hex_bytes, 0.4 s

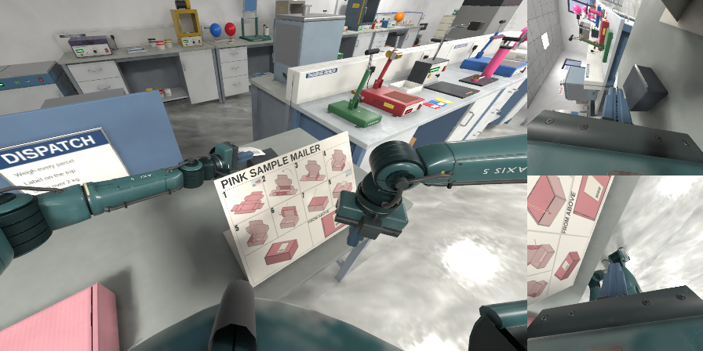R 197 397 227, 0 100 -1, 95 0 -32, 0. L -49 383 523, 65 25 72, -17 97 -18, 0. Base. Head -6 42. Camera 1359, 0 67 74, 100 0 0

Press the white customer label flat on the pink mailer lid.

800800800800800800FFB800800800800800800FFE633A899B5800800
